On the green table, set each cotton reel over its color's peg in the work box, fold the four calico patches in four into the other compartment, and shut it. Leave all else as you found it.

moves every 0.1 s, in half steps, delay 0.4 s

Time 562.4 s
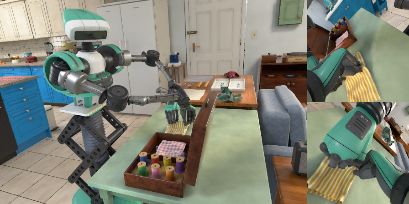C519 R535630534500600500537499593000t515536626i522550626m504550627r488547622l472549610e452569481 L513629540503600499533500594000t514463626i521449626m503450627r487453622l473451610e494547632

R499452496 L498454500
R499454494 L499454496
R500456490 L498456490500502500500
R501456484 L501458484
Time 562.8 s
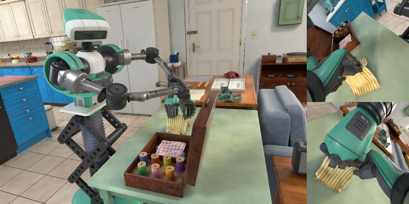C519 R535620534500600501537499593000t515536626i522550626m504550627r488547622l472549610e452566477 L513620540502600499535500594000t514463626i521449626m503450627r487453622l473451610e493542634

R499460478 L499462478
R500464471e500478480 L500464471500502502500
R499468465e499482478 L499468465
R500476459498500502500e495486478 L498478460500502500500e513484467
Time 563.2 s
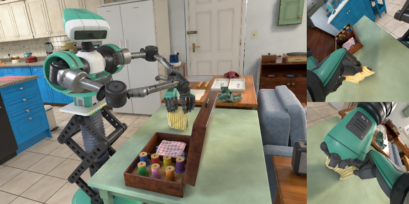C519 R535610532500600501537499593000t515536626i522550626m504549627r488547622l472549610e453563475 L513610539502600499535500593000t514463626i521449626m503450627r487453622l473451610e493539635

R497484458 L497486458
R499492455 L499492455
R497498456 L496498454
R496500454 L496500454
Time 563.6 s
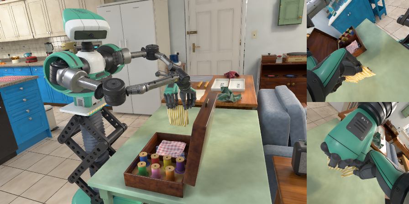C519 R535603525500600500537500593000t515536626i522550626m504549627r488547622l472549610e452559470 L513603532501600499536500593000t514463626i521449626m503450627r487453622l473451610e495536631

R496500454 L497500456
R497500458 L498500460
R499500465 L497500466
R499500474 L497498474
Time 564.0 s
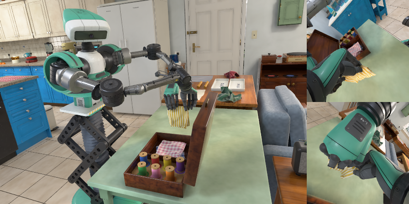C519 R534602516499600500537500593000t515536626i522550626m504550627r488547622l472549610e451558466 L512602523502600500537500593000t514463626i521449626m503450627r487453622l473451610e498535623

R498500482 L498498482e503492483
hold
R500498498
hold
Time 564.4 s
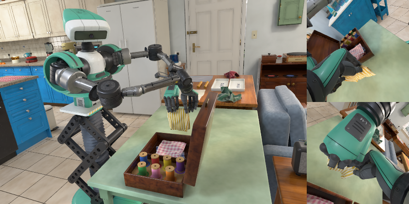C519 R534602508499600500537500593000t515536626i522550626m504549627r488547622l472549610e449558463 L512602515502600500537500593000t514463626i521449626m503450627r487453622l473451610e500535615

hold
hold
hold
hold
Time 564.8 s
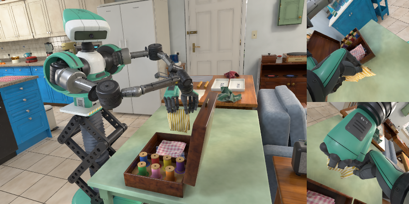C519 R534602506499600500537500593000t515536626i522550626m504550627r488547622l472549610e448559462 L512602513502600499537500593000t514463626i521449626m503450627r487453622l473451610e500534613

hold
hold
hold
R496502493 L496502493
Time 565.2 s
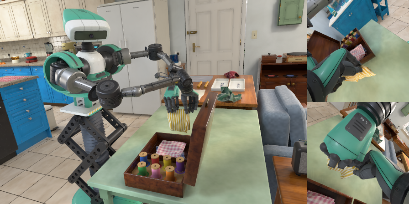C519 R534602506499600500537500593000t515536626i522550626m504549627r488547622l472549610e448558462 L512602513502600499537500593000t514463626i521449626m503450627r487453622l473451610e500534613

R492506483 L493506485
R490508473 L489508476
R489510468 L488510470
R487512468 L487512466
R487512466 L487512466
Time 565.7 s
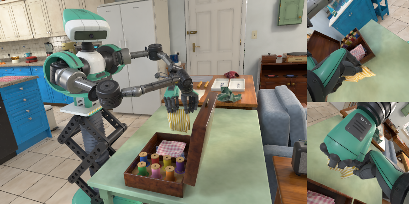C519 R534602506499600500537500593000t515536626i522550626m504550627r488547622l472549610e448559461 L512602513502600499537500593000t514463626i521449626m503450627r487453622l473451610e500535613

R487512468 L485512466
R487512466e484500481 L485512468
R485512468 L487512468
R487510466 L487512468
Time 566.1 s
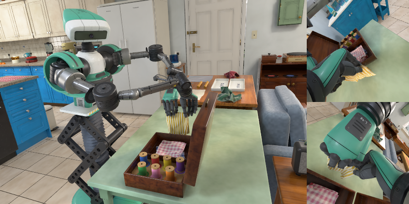C519 R531604500499600500537500593000t515536626i522550626m504549627r488547622l472549610e445560458 L509604507502600500537500593000t514463626i521449626m503450627r487453622l473451610e501536607

R487512468 L485512466e499500465
R487512468 L485512468
R487514468 L487512468
R487512466 L487512468
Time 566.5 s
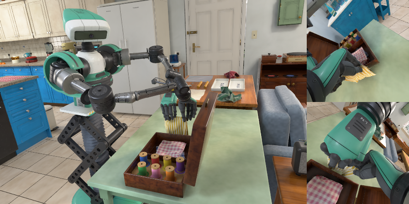C519 R529607493500600500537500593000t515536626i522550626m504549627r488547622l472549610e442561454 L507607500502600500537500593000t514463626i521449626m503450627r487453622l473451610e501537601

R487512466 L485512466
R487512466 L485512466
R487512468 L487512468
R487512466 L487512468
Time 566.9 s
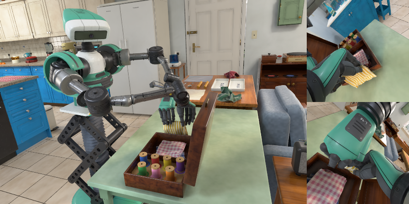C519 R526610486499600500537500593000t515536626i522550626m504550627r488547622l472549610e438562451 L504610493502600500537500593000t514463626i521449626m503450627r487453622l473451610e501538594

R487512468 L485512468
R487512468 L485510468e491500467
R487510466 L487510468
R487510466 L487510466
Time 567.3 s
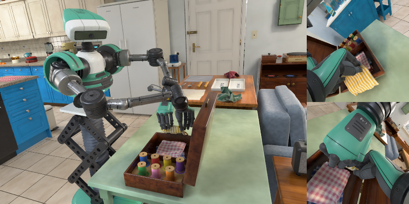C519 R523612479499600500537500593000t515536626i522550626m504549627r488547622l472549610e435563448 L501612486502600500537500593000t514463626i521449626m503450627r487453622l473451610e500540587

R485512468 L485512466
R487512468 L487512468
R487514468 L488514470
R487516468 L488516470
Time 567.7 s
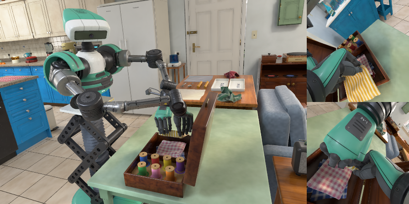C519 R520615472499600500537500593000t515536626i522550626m504549627r488547622l472549610e432564446 L499615479502600499537500593000t514463626i521449626m503450627r487453622l473451610e498542580

R488520472 L488520472
R490522473 L488522474
R491522477e495500497 L489524478
R492520481e495500497 L492522481e485526479
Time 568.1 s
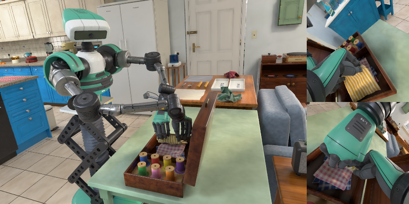C519 R518618465499600500537500593000t515536626i522550626m504549627r488547622l472549610e430565445 L496618472502600500537500593000t514463626i521449626m503450627r487453622l473451610e495545573

R493516485e498502498 L493516485e487528486
R494512489e498502500 L494512489e492522490
R499504494 Le497510495
R500502498
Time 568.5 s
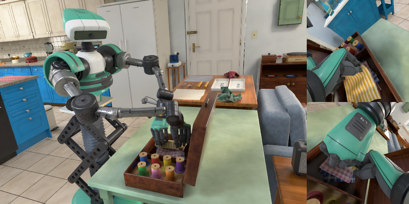C519 R515622459499600500537501593000t515536626i522550626m504549627r488547622l472549610e428566444 L494622466502600500537500593000t514463626i521449626m503450627r487453622l473451610e492549567

L500500500
hold
hold
hold
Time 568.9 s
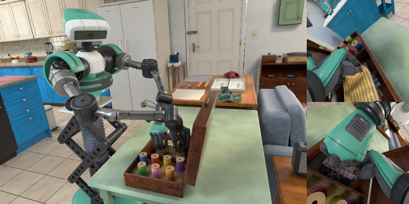C519 R514625457499600500537501593000t515536626i522550626m504549627r488547622l472549610e428566444 L493625464502600499537500593000t514463626i521449626m503450627r487453622l473451610e490553565

hold
R500504498 L498506498
R497510497 L497510497
R497508497
L500502500e498508500
Le498508500
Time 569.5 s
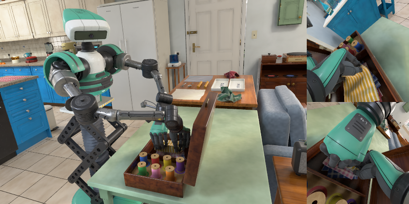C519 R514625457499600500537501593000t515536626i522550626m504549627r488547622l472549610e428566443 L493625464502600499537500593000t514463626i521449626m503450627r487453622l473451610e490553565

hold
hold
Rt501516495
Rt501511496i499497499m500499498r500505500l500504500 Lt501488496i500503499m501500498r500496500l499495500
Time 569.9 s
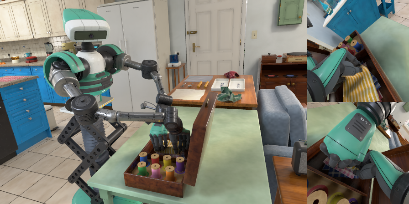C519 R514627456499600500537501593000t515536626i522550626m504550627r488547622l472549610e428567444 L492627463502600499537500593000t514463626i521449626m503450627r487453622l473451610e489555564

Rt500501498i499509501m500508499r500511500l499510500 Lt501499498i500492501m500491499r500489501l499491500
Rt500494499i499513500m500515501r500514501l500516500 Lt501507498i500488500m500486499r500487500l499485501
Rt500492499i500515500m500513499r500509499l500510500 Lt501509498i500486500m500487499r501491499l500487500
Rt500493500i500512499m500507499r500508500l500507500 Li500488500m500493500r500492499
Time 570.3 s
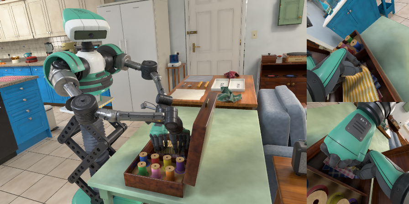C519 R514626456499600500537501593000t515536626i522550626m504550627r488547622l472549610e428566444 L492627463502600499537500593000t514463626i521449626m503450627r487453622l473451610e489555564

Ri500504499l501504500 Lt500504500i500496499r500495500l501496499
Ri500499499
Lt500500501l500499500
Ri500499500
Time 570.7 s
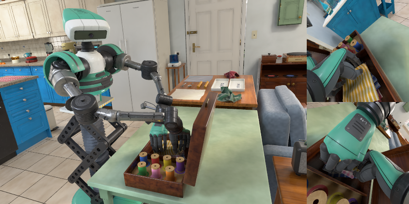C519 R514626456499600499537501593017t515531624i521563626m504563625r488560621l472563609e428566444 L492627463502600499537500593017t515469624i521437626m504436625r488440622l472436610e489555564

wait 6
R497496495 L496494493
R495490487502500500500 L493490487
R495478485 L493480485e494506489
R495470487 L495472487e497506495
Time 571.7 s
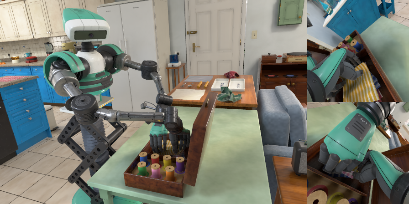C519 R514626456499600500537501593020t515529624i521564625m504564625r487565622l473567609e428566444 L492627463502600499537500593021t515471625i521435625m504435625r487435622l473433609e489555564

R496464493 L496466493e500504500
R498464498 L500462498
R501462504 L503462505
R504464507 L502464510
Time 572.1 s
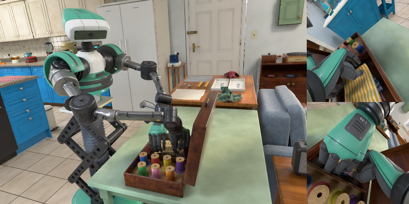C519 R513623454500600500537500593020t515529624i521564625m504564625r487565622l473567610e427566443 L491624461502600499537500593021t515471625i521435625m504435625r487435622l473433609e488555563

R505466513 L505466513
R506470517 L506468517
R506472517 L508470517
R506474517 L505474515
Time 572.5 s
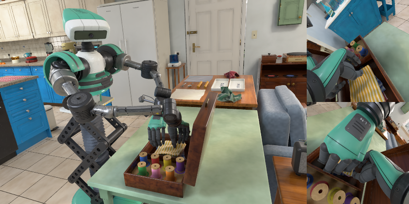C519 R513616454500600500537500593020t515529624i521564625m504564625r487565622l473567610e426563441 L491616461502600499537500593021t515471625i521435625m504435625r487435622l473433609e489554564

R505478513 L504478511
R504486509 L504484509
R501492506
hold
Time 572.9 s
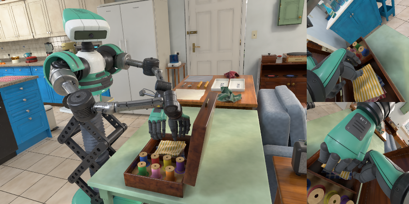C519 R514610457500600500537500593020t515529624i521564625m504564625r487565622l473567609e427562441 L493610464502600499537500593021t515471625i521435625m504435625r487435622l473433609e492551568

L498500500
hold
R500496498t500497500i500503500m500504500r500504500l500504500 L500500502
R499480496500504500500t500494500i500506500m500506500r500506500l500506500 L505498515
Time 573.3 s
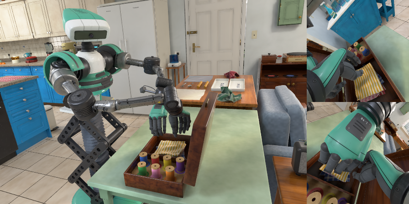C519 R515607459500600500537500593020t515529624i521564625m504564625r487565622l473567609e428561441 L493607465502600499537500593021t515471625i521435625m504435625r487435622l473433609e493550570

R498458492500508500500 L509494531502498502500
R498436488498512500500 L514492548
R499422484500518500500r500501500e485468479 L519490559e522488557
R500422482500528498500 L522490565e522488567
R501428484502534498500 L522490565500498502500e518492564
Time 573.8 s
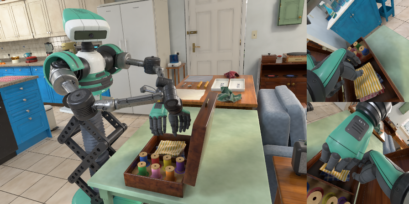C519 R515605458500600501538500592029t515525624i521569625m504569625r487569622l473571610e427560441 L494607467502600499537500593021t515471625i521435625m504435625r487435622l473433609e494550571

R503438485502534500500 L520490563e513494563
R503446485502534500500 L520490563500498502500e511494561
R505452485502536498500 L520492565500498502500
R505452485502536498500 L520492565502496502500
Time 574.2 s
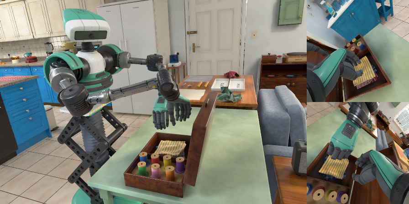C519 R515589455500600500553500585032t515523624i521570625m504570625r487571622l473572609e424554437 L498605480502600500536500593021t515471625i521435625m504435625r487435622l473433609e498548582

R505452487500536498500 L518492566502494502500
R505454487500536498500 L518492566500492502500
R507458486502536498500 L516492566500490502500e498488566
R511462485502536498500 L514494567500488500500
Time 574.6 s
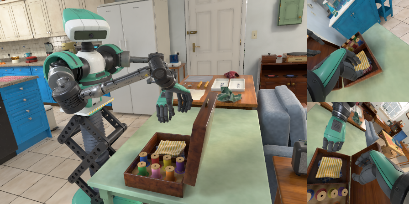C519 R516578451501600501573498569032t515523624i521570625m504570625r487571622l473572609e420550433 L502604493500600500534500594021t515471625i521435625m504435625r487435622l473433609e500547596

R515468485500536498500 L512494567502484500500
R517468486500536498500 L512494567502482502500
R517474486500534498500 L510494565500482502500
R519476486500534498500 L510494567500484500500
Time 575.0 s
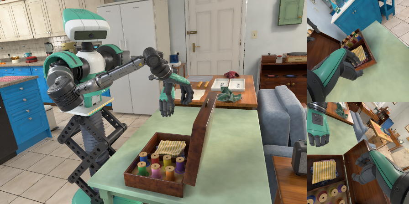C519 R518569448503600502588497548032t515523624i521570625m504570625r487571622l473572609e417547432 L505602507500600500528500596021t515471625i521435625m504435625r487435622l473433609e500546610

R521480485502536498500 L510494567500484500500
R523480485499536496500 L512494567502482500500e472490561
R523482485499536496500 L512496567502482500500e470486560
R523482485500536498500 L512496567500482500500
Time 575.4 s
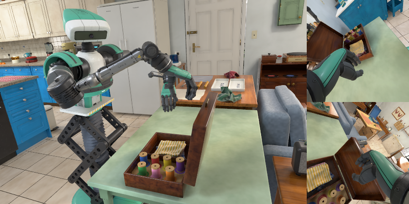C519 R521563445504600501597496524032t515523624i521570625m504570625r487571622l473572609e418544432 L508601521499600500515500599021t515471625i521435625m504435625r487435622l473433609e497544625

R523484485500536498500 L510496567500482502500
R526484486499534496500 L512494565500482502500
R524486487499532496500e519482510 L511496561502484500500
R520488490500530498500 L508496556502486500500
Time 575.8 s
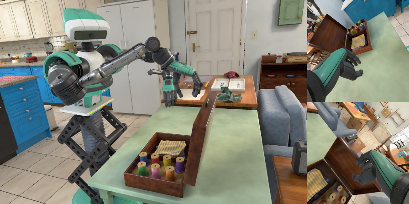C519 R526559442506600500600494497032t515523624i521570625m504570625r487571622l473572609e420542433 L510600536500600500503500600021t515471625i521435625m504435625r487435622l473433609e491542638

R514488491500524498500 L505496544500490500500
R509492494500516498500 L505498532500492500500
R505494495 L503498516
R502498498498502500500
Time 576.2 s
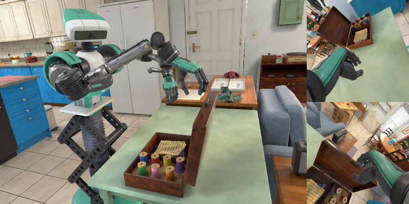C519 R532556439508600498596492473032t515523624i521570625m504570625r487571622l473572609e425539435 L512599549500600500490500600021t515471625i521435625m504435625r487435622l473433609e483541650

hold
R500500500500500500500
hold
hold
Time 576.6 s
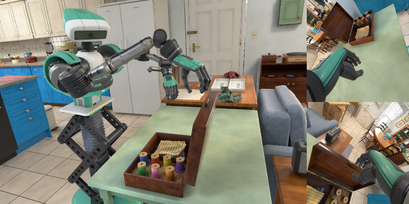C519 R534555438508600497593491464032t515523624i521570625m504570625r487571622l473572609e427537437 L513599554500600500485500599021t515471625i521435625m504435625r487435622l473433609e478541655

R506502499t500504500i500495500m500495500r500495500l500496500
R514506497
R523510495t500504500i500495500m500495500r500495500l500495500
R529510494t500504500i500497500m500497500r500497500l500496500
R531510493
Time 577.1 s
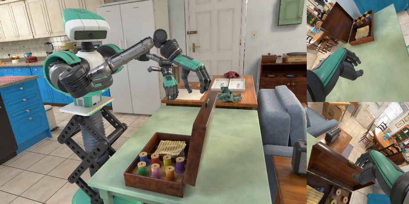C519 R534555437508600497593491464032t515523624i521570625m504570625r487571622l473572610e428537437 L513599554500600500485500599021t515471625i521435625m504435625r487435622l473433609e478541655

R531512493t500503500i500497500
R525518495t500501500i500499500
R520522496t500503500i500498500m500499500
R510524498t500500501i500501500
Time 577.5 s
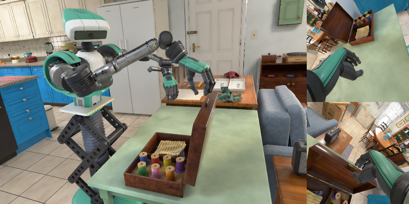C519 R539557436508600497593492464020t515529624i521564625m504564625r487564622l472566610e431537439 L513599554500600500485500599021t515471625i521435625m504435625r487435622l473433609e478541655

R502524500
R498520500t500499500
R498516500m500501500
R498508500
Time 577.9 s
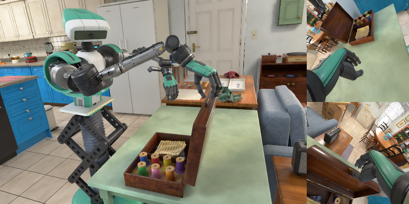C519 R544561435508600497593491464016t515531624i521562625m504563625r487564622l472566610e436538443 L513599554500600500485500599021t515471625i521435625m504435625r487435622l473433609e478541655

hold
hold
hold
hold
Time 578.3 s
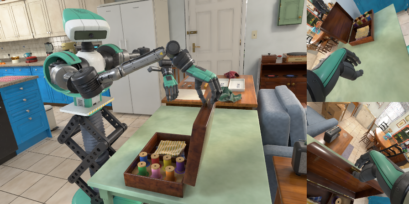C519 R544565435508600497593491464018t515530624i521563625m504563625r487564622l472566610e435540442 L513599554500600500485500599021t515471625i521435625m504435625r487435622l473433609e478541655

R500500500
R500502500
R498504500
R498504500
R500500500
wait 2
Rt500499500
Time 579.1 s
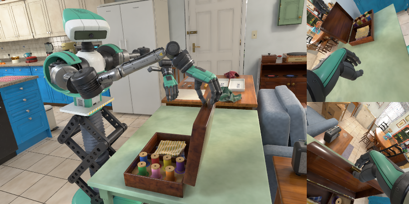C519 R544565435508600497593491464017t515531624i521563625m504564625r487564622l472566610e435541442 L513599554500600500485500599021t515471625i521435625m504435625r487435622l473433609e478541655

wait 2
Ri500499500r500499500l500499500
Rt500504500i500495500m500495500r500495500l500494500
Ri500495500r500495500
Rt500504500i500494500m500495500r500494500l500494500
Rt500499500i500494500m500495500r500494500l500494500
Ri500494500m500495500r500494500l500494500
